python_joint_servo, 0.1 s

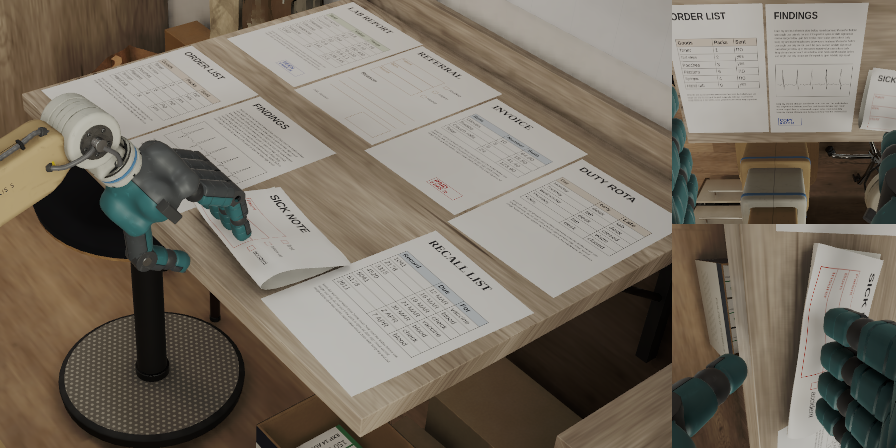R joints -13 16 119 13 -69 6, 450 -330 805, 59 -2 -81, 81 -2 59, 60, tips 0 -45 180, 43 41 184, 14 41 184, -14 41 184, -43 41 184. L joints 79 -8 44 12 -116 120, 638 -50 1089, 0 0 -100, 0 -100 0, 156, tips 0 97 180, 43 -93 183, 14 -93 183, -14 -93 183, -43 -93 183. Torso joints 561. Camera -189 -1362 1728, 52 61 -60, 79 -62 5
right.servo_j([-0.223, 0.274, 2.078, 0.219, -1.207, 0.106])
right.gripper.move(0.060)
right.move_thumb(0.000, -0.045, 0.180)
right.move_index(0.043, 0.041, 0.184)
right.move_middle(0.014, 0.041, 0.184)
right.move_ring(-0.014, 0.041, 0.184)
right.move_little(-0.043, 0.041, 0.184)
left.servo_j([1.380, -0.137, 0.766, 0.208, -2.017, 2.101])
left.gripper.move(0.156)
left.move_thumb(0.000, 0.097, 0.180)
left.move_index(0.043, -0.093, 0.183)
left.move_middle(0.014, -0.093, 0.183)
left.move_ring(-0.014, -0.093, 0.183)
left.move_little(-0.043, -0.093, 0.183)
torso.move(0.561)

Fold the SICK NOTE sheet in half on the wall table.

right.servo_j([-0.188, 0.184, 2.050, 0.120, -1.264, 0.127])
right.move_thumb(0.000, -0.044, 0.180)
right.move_index(0.043, 0.041, 0.183)
right.move_middle(0.014, 0.041, 0.183)
right.move_ring(-0.014, 0.041, 0.183)
right.move_little(-0.043, 0.041, 0.183)
left.servo_j([1.380, -0.137, 0.765, 0.208, -2.017, 2.101])
